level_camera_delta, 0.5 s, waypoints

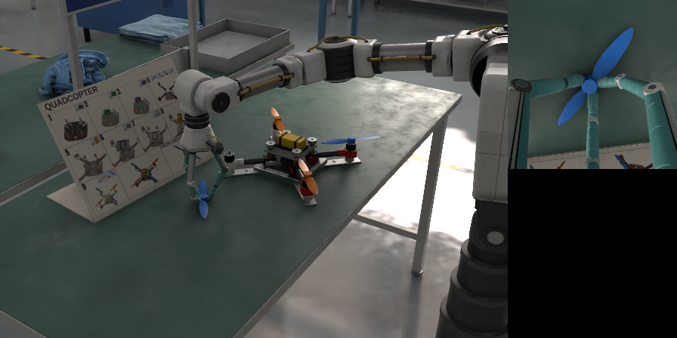R -135 805 1298, 0 100 0, -98 0 -19, 16, tips 0 -19 199, 10 7 199, -9 6 199. Base. Camera 817, 0 49 87, 100 0 0

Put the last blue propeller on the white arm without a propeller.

R501461501500501500485t500512497i487489494m513491494 B500500500
